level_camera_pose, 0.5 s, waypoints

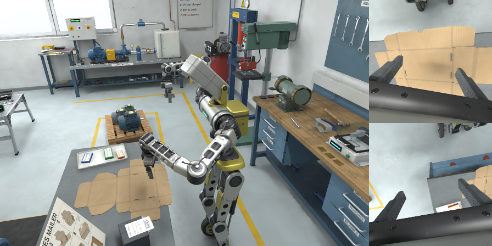R -131 661 1676, 0 100 0, 23 0 -97, 110. L -189 836 1117, 5 96 26, -13 27 -95, 110. Base. Camera 1007, -1 46 89, 100 3 0
R467665669500600500523500403110 L453709529505596526487527405110 B500500500

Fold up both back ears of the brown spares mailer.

L469727504502599510481511402110
